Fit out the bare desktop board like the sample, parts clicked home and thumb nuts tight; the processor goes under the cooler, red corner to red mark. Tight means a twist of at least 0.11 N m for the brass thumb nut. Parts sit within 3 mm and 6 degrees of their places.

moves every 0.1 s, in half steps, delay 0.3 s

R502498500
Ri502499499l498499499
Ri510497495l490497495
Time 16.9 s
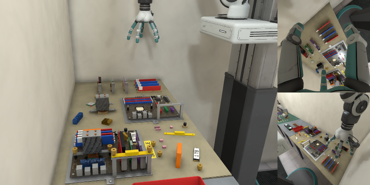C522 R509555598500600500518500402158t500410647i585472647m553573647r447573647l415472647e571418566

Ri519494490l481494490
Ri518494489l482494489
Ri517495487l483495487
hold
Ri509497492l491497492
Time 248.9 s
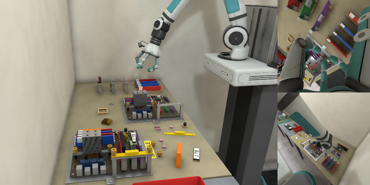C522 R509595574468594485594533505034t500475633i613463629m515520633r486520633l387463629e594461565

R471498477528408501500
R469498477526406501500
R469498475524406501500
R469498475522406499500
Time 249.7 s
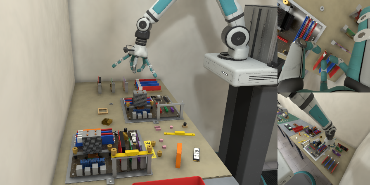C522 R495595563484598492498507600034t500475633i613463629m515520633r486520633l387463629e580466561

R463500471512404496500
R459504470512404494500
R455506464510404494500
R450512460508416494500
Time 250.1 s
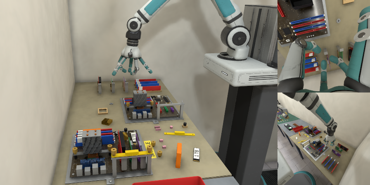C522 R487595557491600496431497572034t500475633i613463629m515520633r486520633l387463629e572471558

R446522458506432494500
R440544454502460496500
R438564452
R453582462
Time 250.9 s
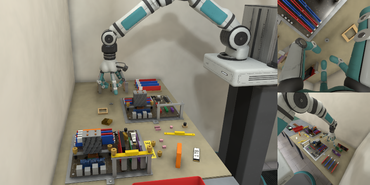C522 R464613540501600500400501501034t500475633i613463629m515520633r486520633l387463629e548496549

R502508502500500502500
hold
hold
hold
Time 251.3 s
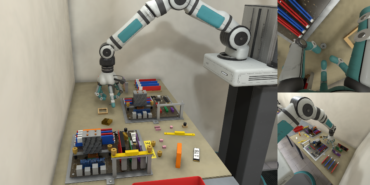C522 R463624539500600500400500501034t500475633i613463629m515520633r486520633l387463629e545501548

R508502498500514500500
R514506493498528500500
R516510493498530500500
R514512495500526500500
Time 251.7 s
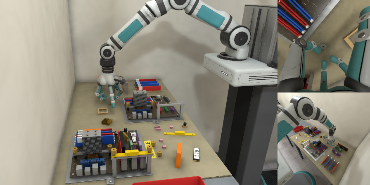C522 R464624538500600500400500505034t500475633i613463629m515520633r486520633l387463629e545501548

R510516496500518500500
R506516498500512500500
R504512500
R502508502500502500500
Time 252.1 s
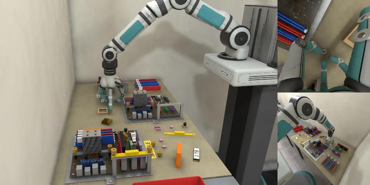C522 R466627537500600500403500524034t500475633i613463629m515520633r486520633l387463629e546501547

R502504502
Rt500502500m499499500r501498500
Rt500505500m497496500r503496500
Rr503496500
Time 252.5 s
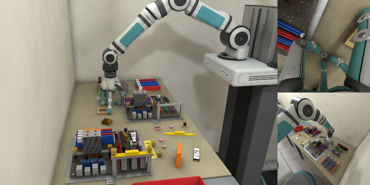C522 R467630537500600500404500527034t500475633i613463629m515520633r486520633l387463629e545502547

Rt500505500m497496500r503496500
Rt500504500m497496500r503496500
Rt500504500m497496500r503496500
Rt500505500m497496500r503496500
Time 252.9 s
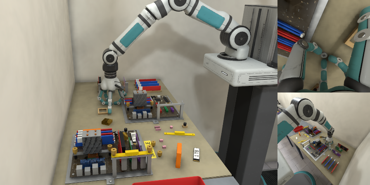C522 R467630537500600500404500527024t500480633i613463629m512516633r489516633l387463629e545502547

Rt500505500m497496500r503495500
Rt500503500m497496500r503495500
Rt500501498i499500501m499498498r501499498l501500501
Rt500504496i496501504m498497496r502498496l503501503
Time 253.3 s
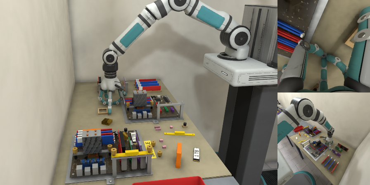C522 R467630537500600500404500527014t500485633i613463629m509512633r492512633l387463629e545502547

Ri494502505l506502506
Rt500504497i494502505l507503507
Ri494502505m498497498l507502506
Ri494502505l505502504
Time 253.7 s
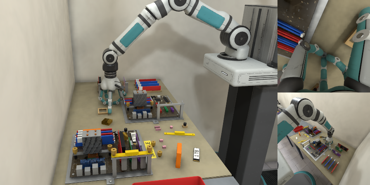C522 R467630537500600500404500527014t500485633i610464632m509512633r492512633l390464632e545502547

hold
Ri494502505r501498498l504501503
hold
Rl505501503
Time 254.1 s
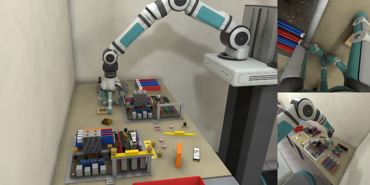C522 R467629537500600500404500527014t500485633i606466635m509512633r492512632l394466636e545502547

R502498502i497501502r501498499l504501503
R502480502t500503498i498501501m499497498
R502456502500502500500l504502503
R504426502500504500500i503499497r501499499l500501500
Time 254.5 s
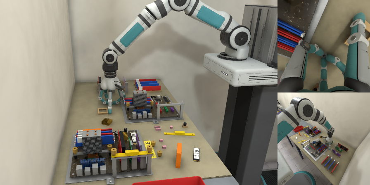C522 R467629536500600500404500527014t500485633i604466637m509513633r491512632l396466637e545502547

R508404504500504500500t500502498i506498495l499500499
R514392505500506500500
R520394507500508500500i507498495m499498499r500499500
R532416511500506500500i507498495
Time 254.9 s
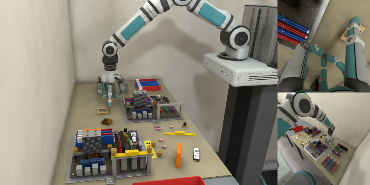C522 R467615537500600500404500529014t500485633i599468640m509512633r492512633l398467638e550493548

R545444514500506500500t500502499
R565472522500508500500
R585490527500508498500
R603498530500510498500i501499499l499499499
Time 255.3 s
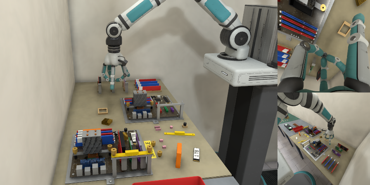C522 R474596539499600500406499534014t500485632i606466636m509513633r491512633l397467638e561481550

R611498532500510500500r501499499
R613498534500510500500
R607500532500510498500i501500499
R591508527500508498500
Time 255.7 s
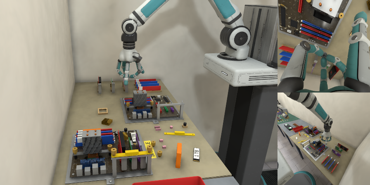C522 R496595545499600500409499541014t500485632i607465635m509512633r491512633l397466637e576469553

R571520521500506498500
R551546516500506498500
R534574511500506500500
R520592507500506500500
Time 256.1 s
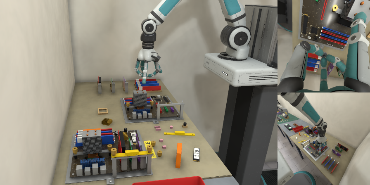C522 R516598550499600500412500547014t500485632i605466636m509512633r491512633l396466637e588463555

R512594506500506500500
R506576502
R504550502
R502524502
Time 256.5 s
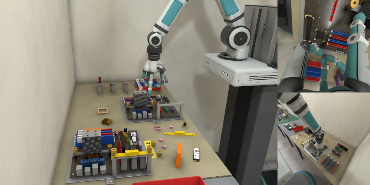C522 R521617552500600500414500551014t500485632i605466636m509512633r491512633l396466637e577469555

hold
hold
hold
hold
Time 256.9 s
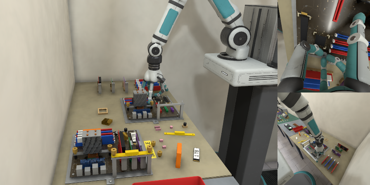C522 R521624552500600500414500551014t500485632i605466636m509512633r491512633l396466637e571472555

R502500504
R504500506
hold
R502500504
R502506502
R502512502
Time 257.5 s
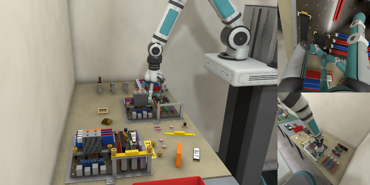C522 R522624553500600500414500551014t500485632i605466636m509512633r491512633l396466637e571472555

hold
hold
hold
Rt500501499i502499498r501500499
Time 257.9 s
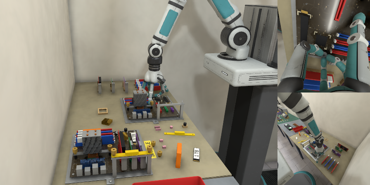C522 R522626553500600500414500551014t500485632i605466636m509512633r491512633l396466637e570473555

Rt500501500i501500499m500499500r501500500
Rt500499500i501500500m500501500r499500500
Rr499501500
Rt500498500m501501500
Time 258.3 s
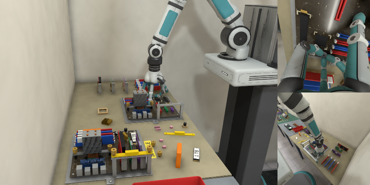C522 R522626553500600500414500551014t500485633i604466637m509512633r491512633l396466637e570473555

Rt500497500i504498496m502503500r498503500l496499497
Ri506498495l494498495
Ri506498495l493498494
Ri505498496l495498495
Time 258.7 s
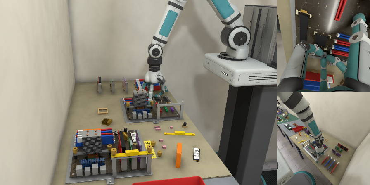C522 R522626553500600500414500551017t500483633i605466636m509513633r491513633l396466637e570473555

R500490500l496499497
R500482500t500502500m499498500r501498500
R502484502t500505500i501500499m497495500r503496500l499500499
Rt500505500r503496500
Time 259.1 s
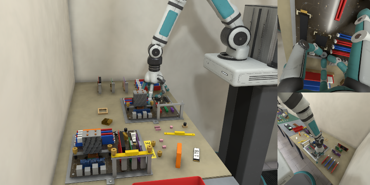C522 R522626553500600500414500551021t500481633i612464630m511515633r489515633l389464631e570473555

Rt500505500m497495499r503495499
Rt500505500m496495499r503495499
Rt500505500r503496500
Rt500505500m497496500r503496500
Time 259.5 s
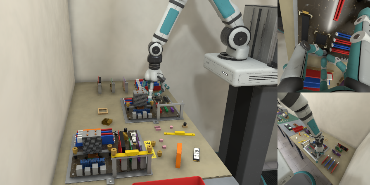C522 R522623553500600500414500551012t500486633i611464631m508511633r492512633l390464632e572472555

Rt500505500m496495501r504496500
R502500502t500504500m495495501r505495501
R502504500t500506495i500500499m494495494r506495494l497499497
R502510500t500504496i494502505m495497495r505497495l503501503
